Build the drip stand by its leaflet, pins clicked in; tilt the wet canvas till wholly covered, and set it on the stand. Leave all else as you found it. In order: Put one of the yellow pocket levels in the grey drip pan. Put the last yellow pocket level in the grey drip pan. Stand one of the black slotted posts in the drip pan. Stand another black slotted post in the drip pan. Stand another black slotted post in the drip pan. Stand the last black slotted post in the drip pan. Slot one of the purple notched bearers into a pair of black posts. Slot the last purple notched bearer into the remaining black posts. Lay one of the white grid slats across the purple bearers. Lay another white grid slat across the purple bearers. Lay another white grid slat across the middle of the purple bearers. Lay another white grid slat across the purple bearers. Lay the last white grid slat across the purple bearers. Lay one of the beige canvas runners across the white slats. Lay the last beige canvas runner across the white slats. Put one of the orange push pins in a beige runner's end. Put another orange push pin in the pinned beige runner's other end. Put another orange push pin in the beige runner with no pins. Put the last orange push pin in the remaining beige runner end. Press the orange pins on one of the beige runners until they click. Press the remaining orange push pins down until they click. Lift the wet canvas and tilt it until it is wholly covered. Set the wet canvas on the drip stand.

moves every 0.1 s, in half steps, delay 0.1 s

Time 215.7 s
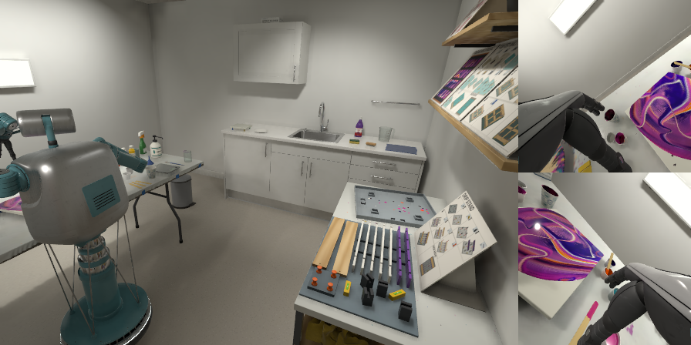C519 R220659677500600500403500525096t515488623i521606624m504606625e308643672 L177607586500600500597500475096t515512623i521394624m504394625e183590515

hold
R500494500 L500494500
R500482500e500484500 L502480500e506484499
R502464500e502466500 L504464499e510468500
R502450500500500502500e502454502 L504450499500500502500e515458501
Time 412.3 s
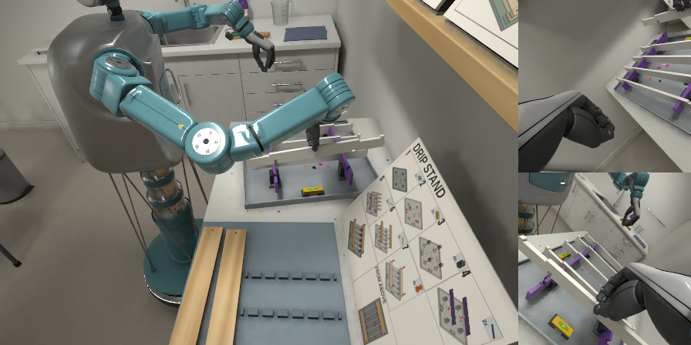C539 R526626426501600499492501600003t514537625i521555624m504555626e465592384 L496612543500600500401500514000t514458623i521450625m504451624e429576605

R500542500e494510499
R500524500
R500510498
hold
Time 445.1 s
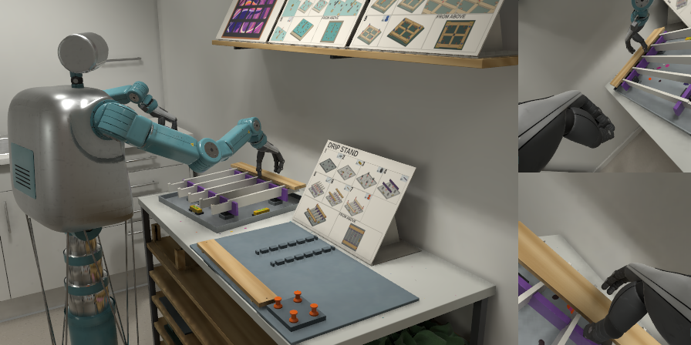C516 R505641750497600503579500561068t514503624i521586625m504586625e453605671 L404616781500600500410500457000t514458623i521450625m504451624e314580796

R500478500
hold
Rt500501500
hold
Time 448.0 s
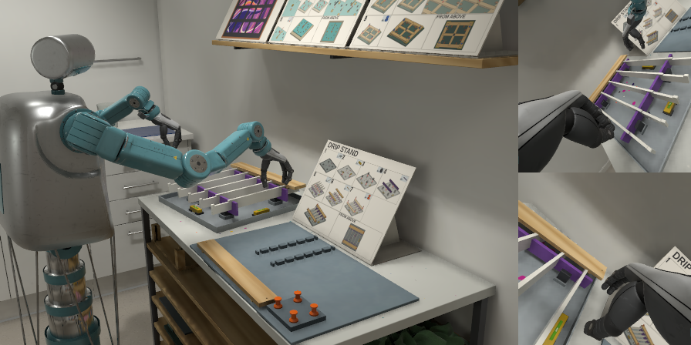C516 R510637697498600503586500551064t515507624i521586625m504586625e448603625 L414616740500600499405500469000t514458623i521450625m504451624e331600759

Le529564457
Le531558455
hold
Le509514487
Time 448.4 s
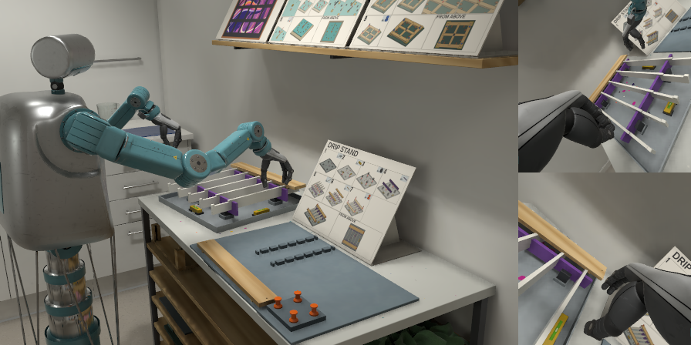C516 R510637697498600503586500551064t515507624i521586625m504586625e448603625 L414616740500600499405500469000t514458623i521450625m504451624e336611752

hold
hold
R500498494
R496492486 Lt503484494i499512495m500504498
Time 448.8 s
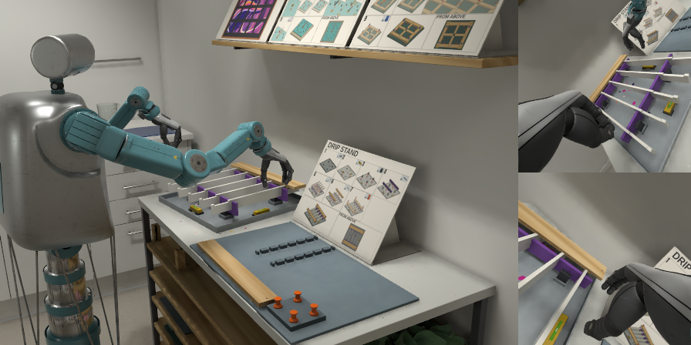C516 R510637696498600503586500551064t515507624i521586625m504586625e448604624 L414616740500600500405500469000t514458623i521450625m504451624e337612751

R492476464500500506500 Lt503483493i499513494
R487462439502500513500
R482446408504500520500 Lm501504498
R476436384505500525500 Li496510495
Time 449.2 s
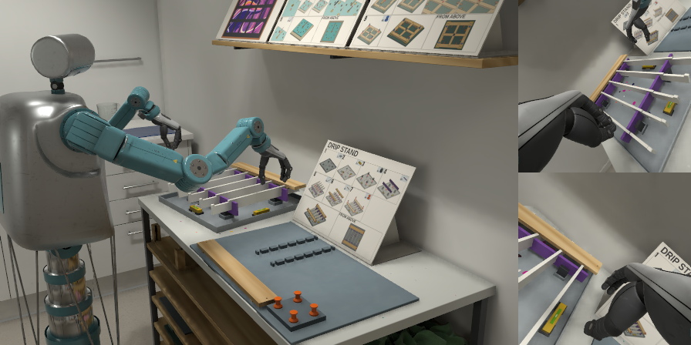C516 R507630685491599505586505551064t515507624i521586625m504586625e450606614 L414616740500600500405500469000t515456623i524453624m504452624e337612751

R473428372506502529500
R472430370506502529500
R472442367505500525500
R472456367503500521500e506486392
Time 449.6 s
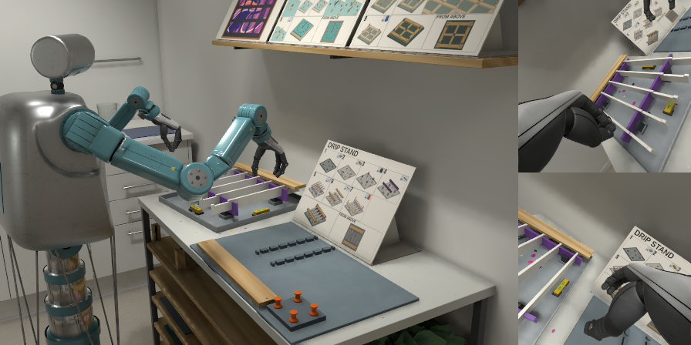C516 R501616658473596510584518550064t515507624i521586625m504586625e453606597 L414616740500600500405500469000t515456623i523451625m505451624e337612751

R470472366501500514500e499472360
R467488366e483468345
R466508368499502502500e459482354 L496498502500502500500
R465524372497502495500e439494366 L491498508500504500500
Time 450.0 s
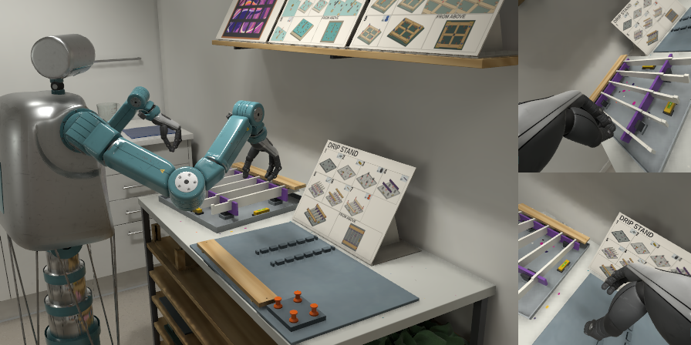C516 R494614631469594511584522550064t515507624i521586625m504586625e449602567 L414616740500600500405500470000t515456623i523451625m505451624e337612751

R466540383495500488500e425520396 L480500517500508500500
R469552395493500484500e416542425 L468500525500512500500
R470566397493500481500e402558442 L453498536500518500500
R469576392491502477500e384566451 L436498553500526500500
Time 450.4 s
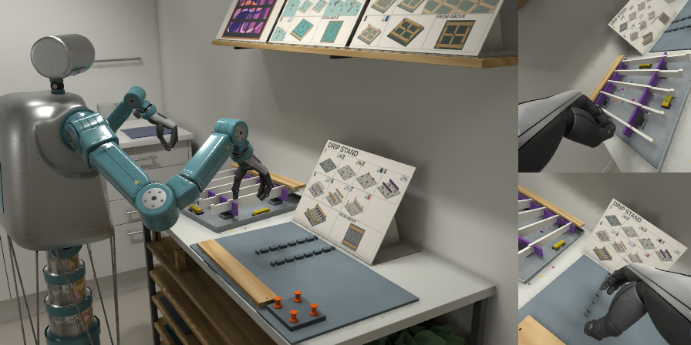C516 R488624608480598508586514549064t515507624i521586625m504586625e432610549 L408615745500600500402500478000t515456623i523451625m505451624e328612754

R469584386490502475500e369568462 L421500564500534500500
R467590388488502477500 L413500570500536500500
R471590399490502481500 L416500567500536500500
R480580425493502486500 L429500558502530501500
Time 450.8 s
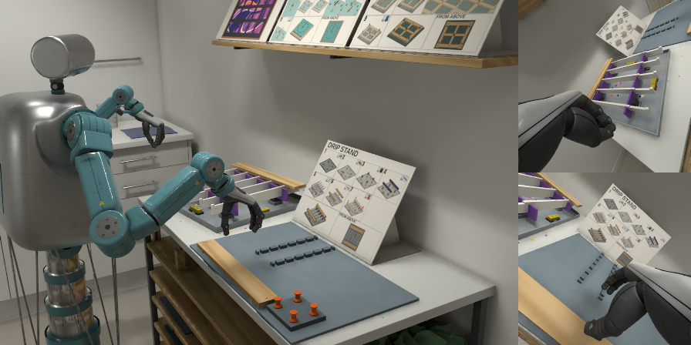C516 R482642586497600502588502547064t515507624i521586625m504586625e405622544 L391615758501600500400501502000t515456623i523451625m505451624e308608757

R488564453495502493500 L448500542502522501500
R495540478497500497500 L471500525499512502500
R498520493 L487502512499506502500
R498508499 L495502503
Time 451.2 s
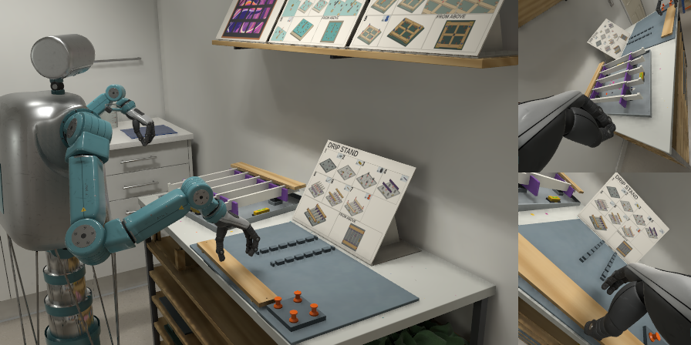C516 R481651580500600500588500547064t515507624i521586625m504586625e396625544 L383615764501600500401501514000t515456623i523451625m505451624e301605758

hold
L500500500
hold
hold
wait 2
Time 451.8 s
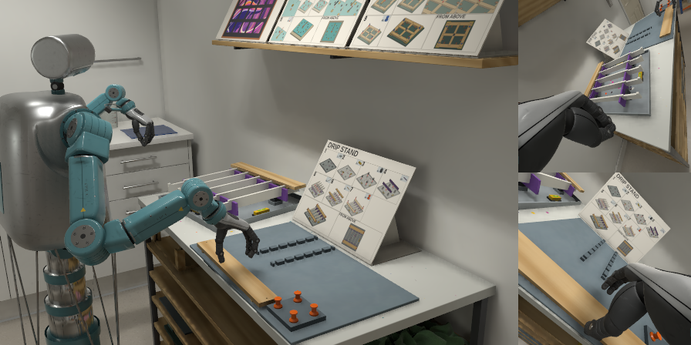C516 R481651579500600500588500547064t515507624i521586625m504586625e396625544 L383615765500600500401500514000t515456623i523451625m505451624e301605758

R503514500
R503528500
R500538500501500498500
R500542500
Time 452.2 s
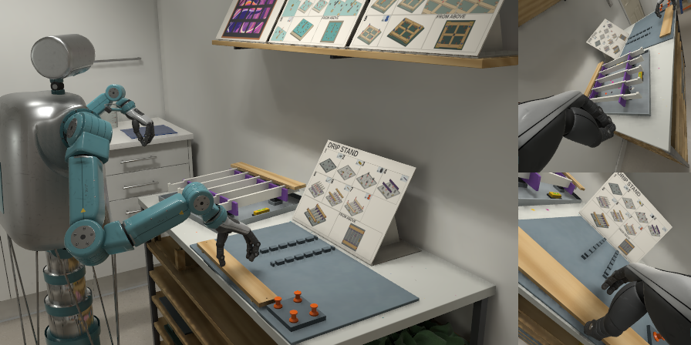C516 R481656579500600500588500547064t515507624i521586625m504586625e395626545 L383615765500600500401500514000t515456623i523451625m505451624e301605758

R500540500
R500532500
R500518500
hold
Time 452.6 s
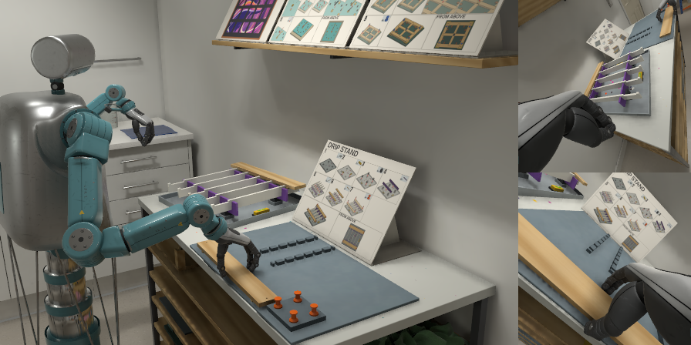C516 R481663579501600500588499547064t515507624i521586625m504586625e393628547 L383615765500600500401500514000t515456623i523451625m505451624e301605758

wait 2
Rt500505500i500495500m500495500
hold
Rt500505500i500495500m500495500
Rt500504500i500495500m500495500
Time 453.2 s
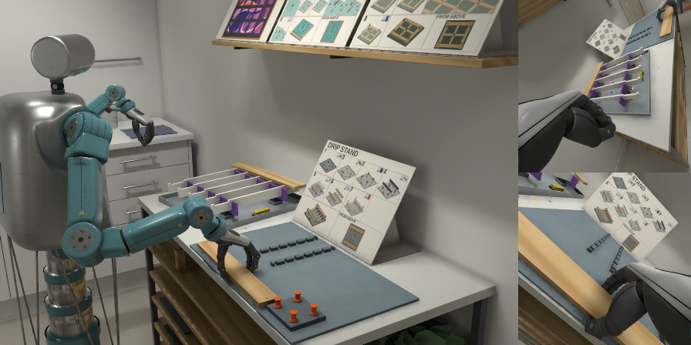C516 R481663579501600500588499547056t515511624i521582625m504582625e393628547 L383615765500600500401500514000t515456623i523451625m505451624e301605758

Rt500504500i500495500m500495500
Rt500499500i500499500m500495500
Rt500506500i500496500m500499500
Rt501515498i500492499m500497499
Rt501522496i500488498m500495498
Rt501520497
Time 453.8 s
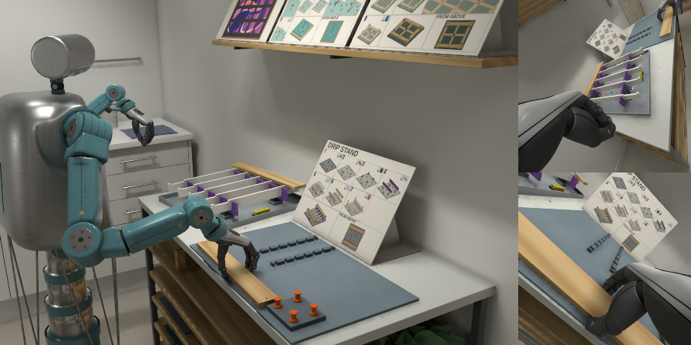C516 R481663579501600500588499547050t515514624i521579625m504580625e393628547 L383615765500600500401500514000t515456623i523451625m505451624e301605758

R502496501t501521497i499486498m500492499
R502490501t501520497m500491499
R502470510
R502444525m500492498
R504420551
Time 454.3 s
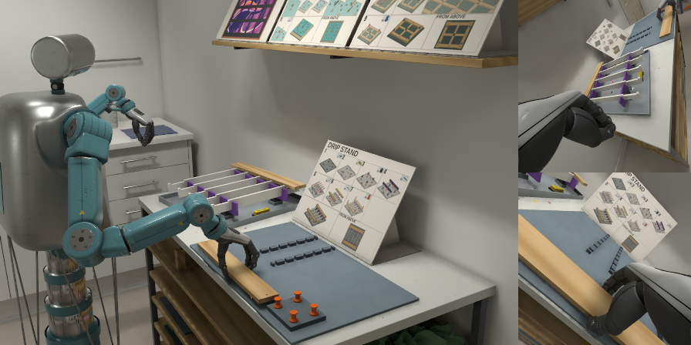C516 R481657582501600500588499547050t515514624i521578625m504579625e395627546 L383615765500600500401500514000t515456623i523451625m505451624e301605758

R502408581500498500500
R501412606502496501500
R499424623502494501500
R494446632502494501500e596492545
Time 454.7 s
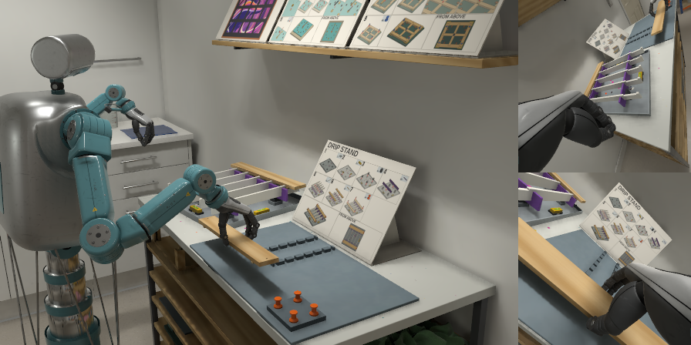C516 R482641599500600501587499548050t515514624i521578625m504578625e411624549 L383615765500600500401500514000t515456623i523451625m505451624e301605758

R490470634502496501500e584502559
R483488633503496503500e571508571
R477496634503494503500e559514582
R473498633503494500500e545518594
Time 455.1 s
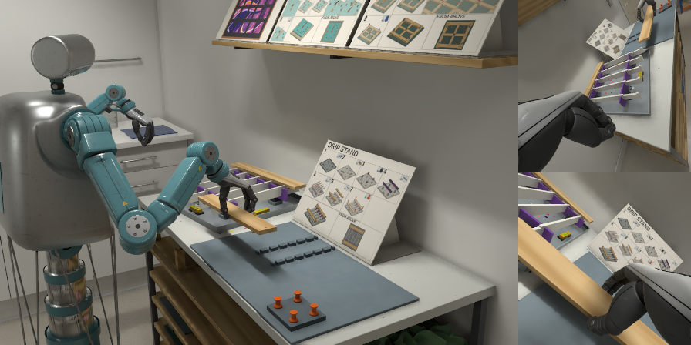C516 R479636626499600501586500551050t515514624i521578625m504578625e427625563 L383615765500600500401500514000t515456623i523451625m505451624e301605758

R468500633503494500500e536520602
R462500631504494501500e527518607
R456498628503494503500
R450498626502494501500
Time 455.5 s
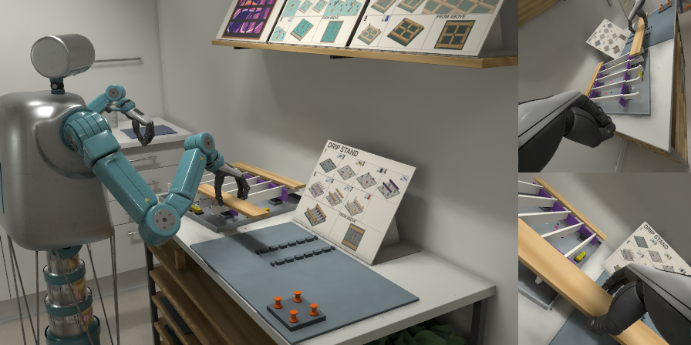C516 R472636654499600502584500554050t515514624i521578625m504578625e433629585 L383615765500600500401500514000t515456623i523451625m505451624e301605758

R446498625503494500500
R441500621503494500500
R435500618502494501500
R432498613502494501500e491488590
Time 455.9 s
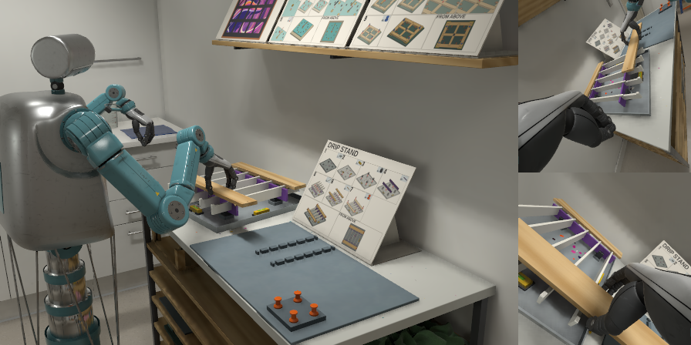C516 R460636679498600502582500558050t515514624i521578625m504578625e432629608 L383615765500600500401500514000t515456623i523451625m505451624e301605758

R432498607504494501500e507472575
R442504590e518466553
R454514566502498501500e521468534
R470520541502498501500e517478517
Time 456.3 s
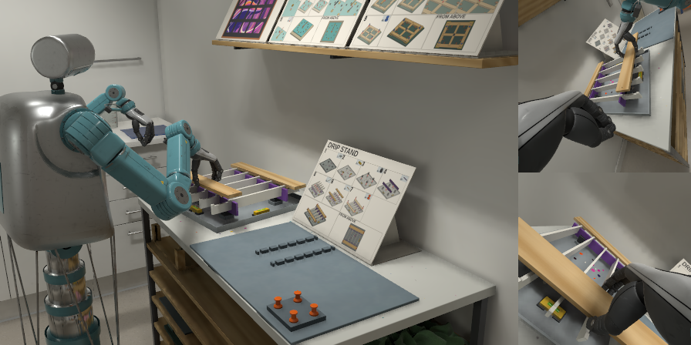C516 R446637701498600503580500560050t515514624i521578625m504578625e435623620 L383615765500600500401500514000t515456623i523451625m505451624e301605757

R484522518e513490500
R495516506e508496494
R499506502
hold
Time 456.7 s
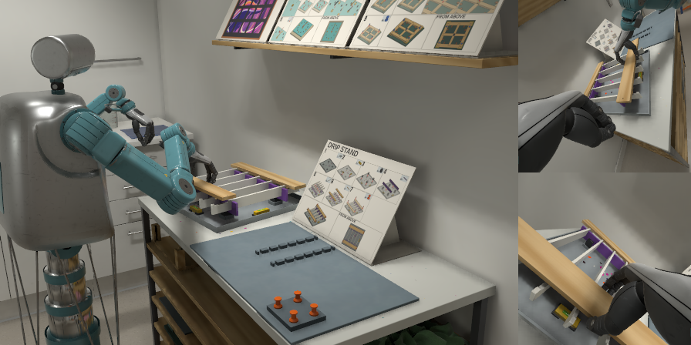C516 R444640704497600504579500561050t515514624i521578625m504578625e436621621 L383615765500600500401500514000t515456623i523451625m505451624e301605758

hold
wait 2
R500504497
R500508497502498501500
R497512497
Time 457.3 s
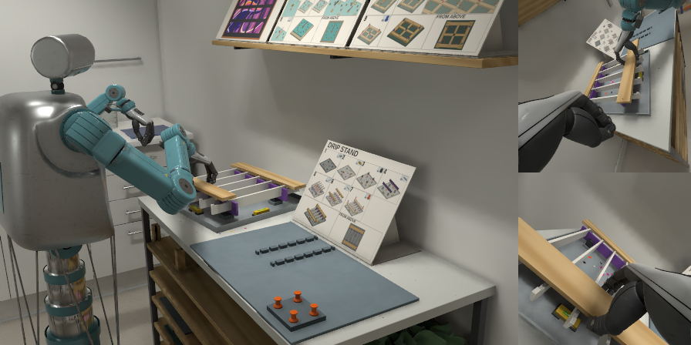C516 R444641704497600504579500561050t515514624i521578625m504578625e436622620 L383615765500600500401500514000t515456623i523451625m505451624e301605757

R498510499
R498510499500500503500
R498510499
R500510500
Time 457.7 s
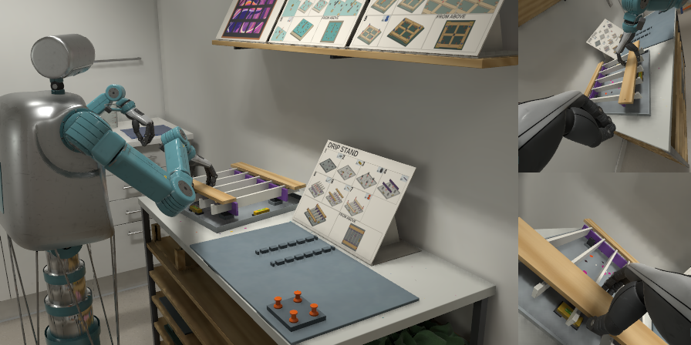C516 R444643703496600505579501561050t515514624i521578625m504578625e436623619 L383615765500600500401500514000t515456623i523451625m505451624e301605757

R500510500
R500514500
R500518500
R500512500
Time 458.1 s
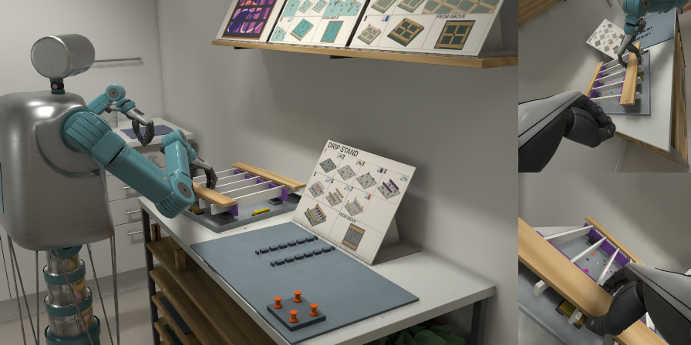C516 R444646703496600505579501561050t515514624i521578625m504578625e435624618 L383615765500600500401500514000t515456623i523451625m505451624e301605757

hold
hold
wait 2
R500502500t500511499i500493500m500496500
Rt500499500i500499500m500499500
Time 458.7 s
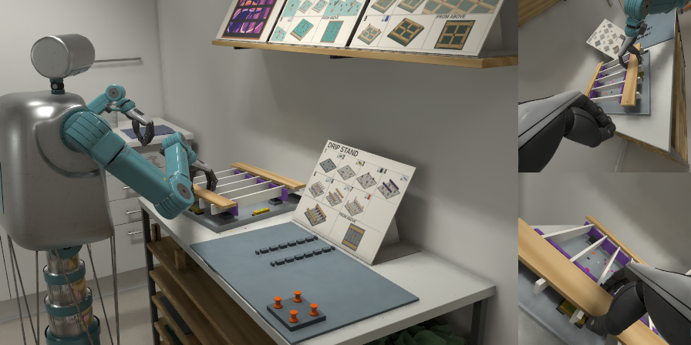C516 R444647703496600505579501561050t515514624i521578625m504579625e435624617 L383615765500600500401500514000t515456623i523451625m505451624e301605757

Ri500501500m500501500
R498502499500500500500t500499500i500502500m500502500
Rt500499500i500502500m500502500
Rt500498500i500503500m500503500
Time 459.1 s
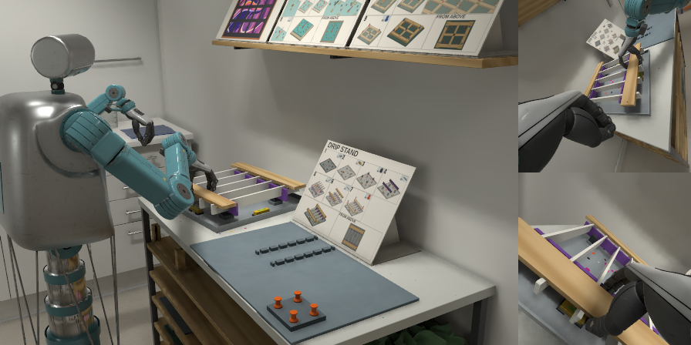C516 R444647703496600505579500561054t515512625i521581626m504581625e435624617 L383615765500600500401500514000t515456623i523451625m505451624e301605757

Rt500495500i500506500m500507500
Rm500507500
Rt500497500i500503500m500508500
hold
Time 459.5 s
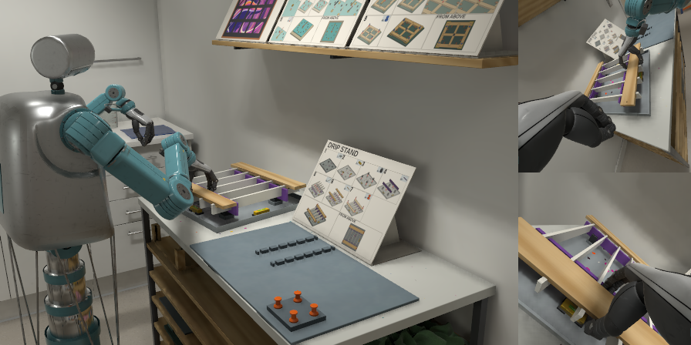C516 R443647703496600505579500561063t515507625i521586626m504585625e435624617 L383615765500600500401500514000t515456623i523451625m505451624e301605757

R502492501m500506500
R502478501
R502468501
R500464500m500498500
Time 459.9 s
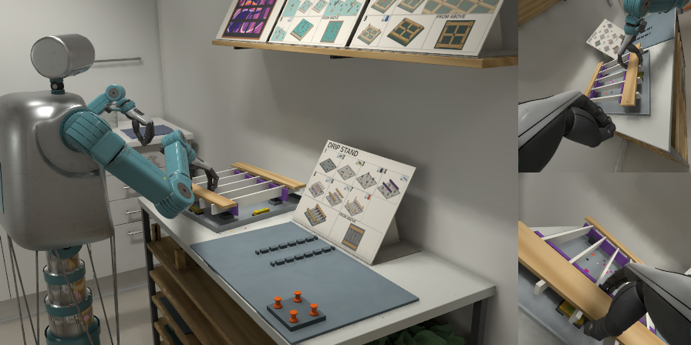C516 R444643703496600505579500561067t515507625i521586626m504591625e435623618 L383615765500600500401500514000t515456623i523451625m505451624e301605758

R500470500m500496500
hold
hold
R502500501
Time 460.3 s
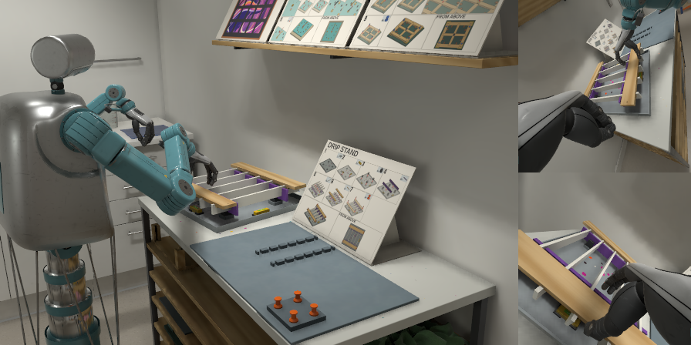C516 R444640703496600505579500561065t515507625i521586626m504587625e436622620 L383615765500600500401500514000t515456623i523451625m505451624e301605757

hold
R500500500t500502500i500498500m500497500
R501500496t500508500i500493500m500492500
R505498488500502500500t500511500i500489500m500488500
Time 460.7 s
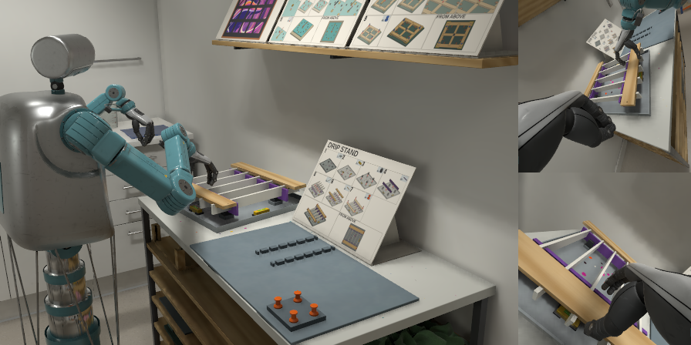C516 R444640703496600505579500561060t515509625i521584626m504584625e436622620 L383615765500600500401500514000t515456623i523451625m505451624e301605757

R516494469500506503500t500511500i500489500m500488500
R526492446500510506500t500510500i500488500m500488500
R539486418502516510500t500509500i500494500m500495500
R550478398502518513500t500503500i500495500m500496500e524498420
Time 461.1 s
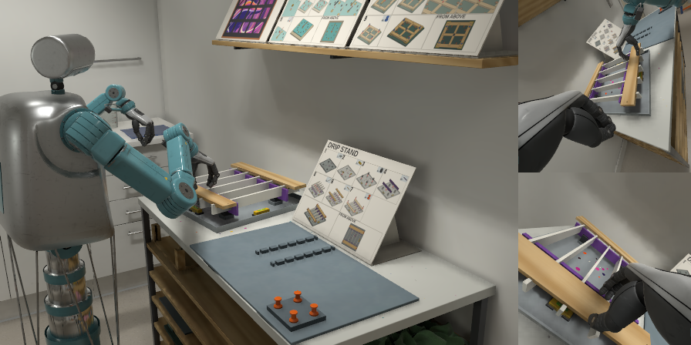C516 R449638693492600506583503556033t515522625i521570626m504570625e438623611 L383615765500600500401500514000t515456623i523451625m505451624e301605757

R557470388503520515500t500504500e526492412
R558466384501522517500t500502499i500496499e520488409
R558462381503522518500t500507498i500495498m500497499e520478403
R559460379504522517500t500501500i501500500m500499500e529450383
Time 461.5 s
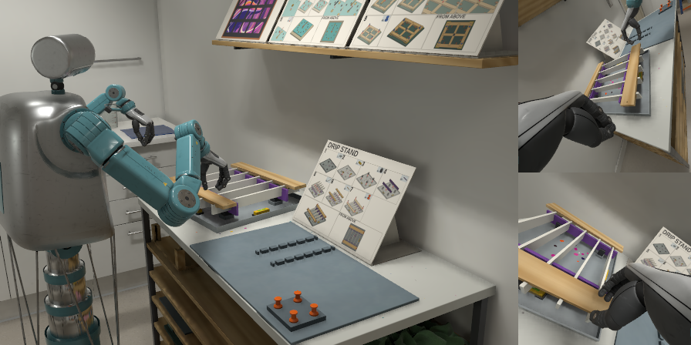C516 R460631669482598511590512543026t515526624i521566625m504568625e443621592 L383615765500600500401500514000t515456623i523451625m505451624e301605757

R559458379505522515500e527438376
R559458379504522514500i500503501m500501501e515430375
R556458379504522514500e498428380
R556458379504522511500e485432389
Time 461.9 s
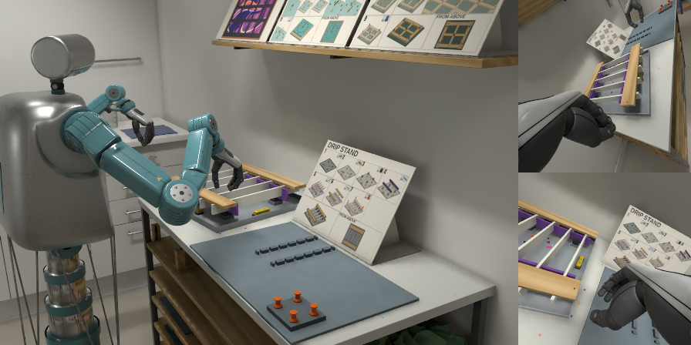C516 R473621641474595519594521527027t515526624i521568625m504568626e446607566 L383615765500600500401500514000t515456623i523451625m505451624e301605757

R558460381503524508500
R556462382503524505500 L500500500
R556466382502522504500e463458429
R555470381499522502500e463478447
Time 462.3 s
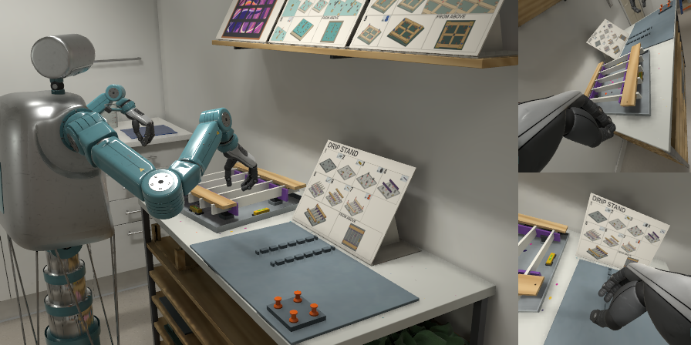C516 R484614620474593525596524514027t515525624i521568625m504568626e439596547 L383615765500600500401500514000t515456623i523451625m505451624e301605757

R555478381497522500500e469500468
R555484381494522498500
R554492382493524496500
R555496381490524494500
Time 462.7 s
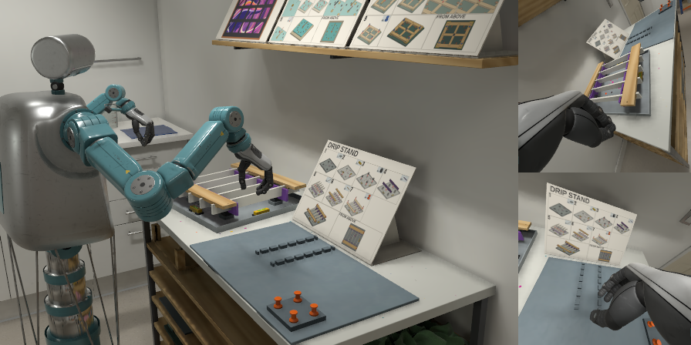C516 R495610596479594527597523498027t515525624i521568625m504568626e434597542 L383615765500600500401500514000t515456623i523451625m505451624e301605758

R555502381488524492500
R554504382485524493500
R554514382484524491500
R555526384482524490500
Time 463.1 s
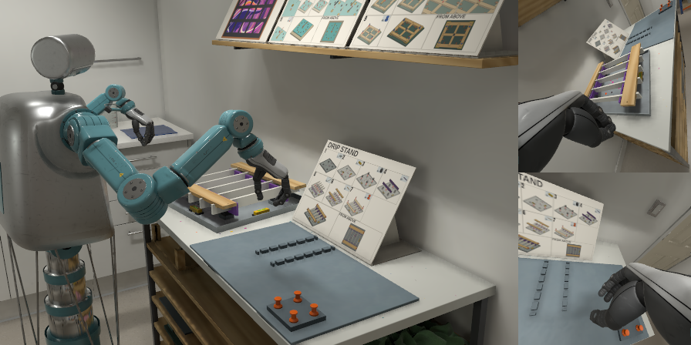C516 R507611571488597522597517480027t515525624i521568625m504568626e431597540 L383615765500600500401500514000t515456623i523451625m505451624e301605758

R555550384481524492500
R555570384478524492500
R555588384478522492500
R554594385480522493500
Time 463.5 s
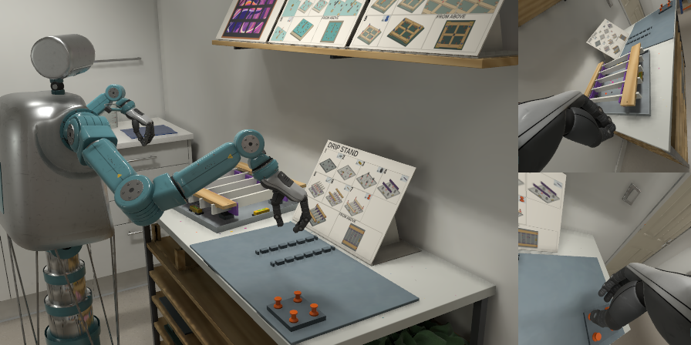C516 R520625544497600509592507461027t515525624i521568625m504568626e430598540 L383615765500600500401500514000t515456623i523451625m505451624e301605758

R549598394484522494500
R541594409485518495500
R532584435490514497500
R522566459491508498500
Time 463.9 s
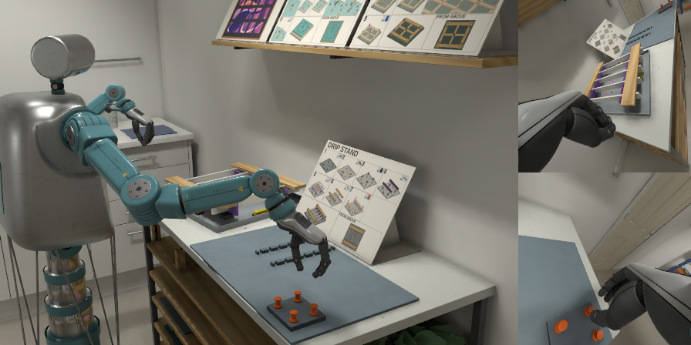C516 R527641527499600502587502451027t515525624i521568625m504568626e434598543 L383615765500600500401500514000t515456623i523451625m505451624e301605758

R511544481494504498500
R504526495
hold
hold
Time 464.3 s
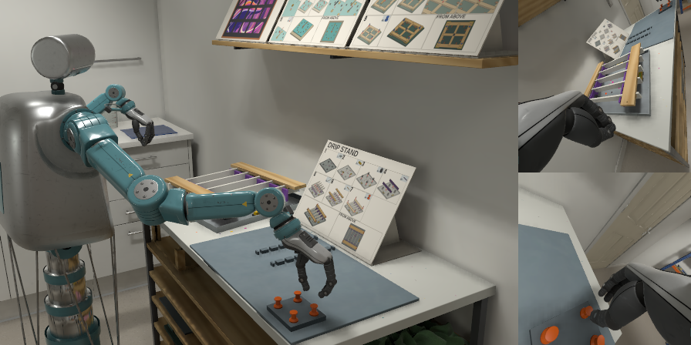C516 R529647525500600500586500449027t515525624i521568625m504568626e435600545 L383615765500600500401500514000t515456623i523451625m505451624e301605758

hold
R500502500
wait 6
R500500503
hold
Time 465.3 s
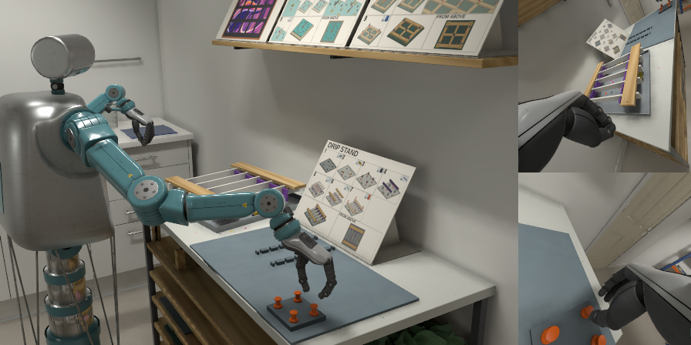C516 R529647525500600500586500449027t515525624i521568625m504568626e435600545 L383615765500600500401500514000t515456623i523451625m505451624e301605758

hold
hold
R500514497
R500528497502502501500
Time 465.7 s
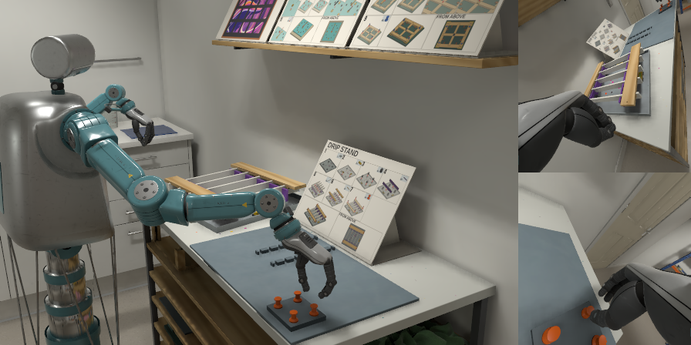C516 R529648525500600500586500449027t515525624i521568625m504568626e435600546 L383615765500600500401500514000t515456623i523451625m505451624e301605758

R498538499
R498540499
R498540499
R501532498
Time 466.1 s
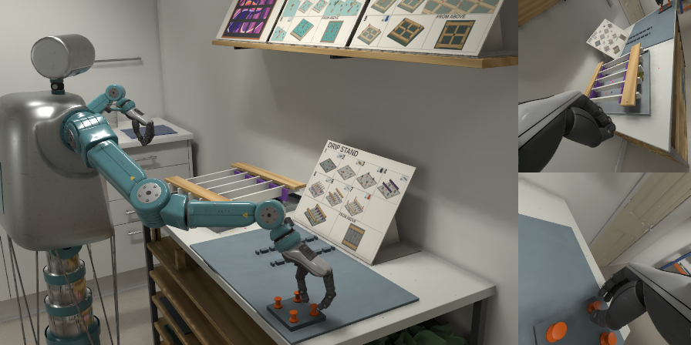C516 R529656525500600500586501449027t515525624i521568625m504568626e436603548 L383615765500600500401500514000t515456623i523451625m505451624e301605758

R500520500
hold
hold
hold
Rt500506500i500495500m500494500
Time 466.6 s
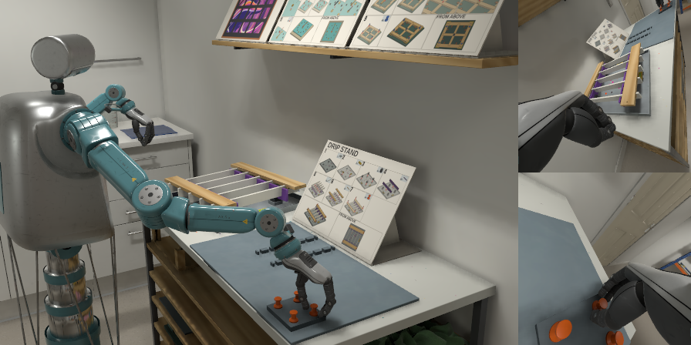C516 R529659525500600500586500449027t515525624i521568625m504568626e436604549 L383615765500600500401500514000t515456623i523451625m505451624e301605758

hold
Ri500495500m500494500
Rt500505500i500495500m500494500
Rt500504500i500495500m500494500
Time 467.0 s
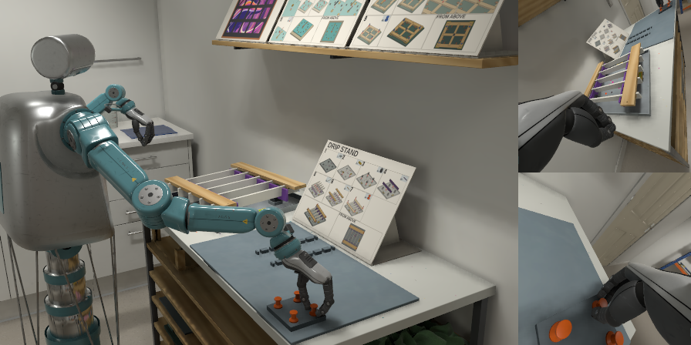C516 R529659525500600500586500449015t515532625i521562626m504561626e436604549 L383615765500600500401500514000t515456623i523451625m505451624e301605758

Rt500504500i500494500m500494500
Rt500505500i500494500m500494500
Rt500505500i500494500m500499500
R500498500t499500500i500494500m500499499
